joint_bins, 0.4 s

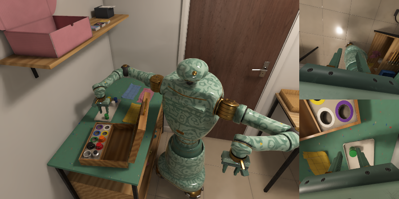R joints 97 97 -87 106 -124 106 -55, 374 -539 892, -1 0 -100, 51 -86 0, 41. L joints 120 91 -98 136 138 -120 108, 344 369 947, 0 0 -100, 37 -93 0, 41. Torso joints 236. Base. Camera 944 355 1750, -63 -50 -60, -61 79 -2

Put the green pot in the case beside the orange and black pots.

122 143 118 124 138 107 119 95 128 128 128 128 128 128 128 96 128 128 128 128
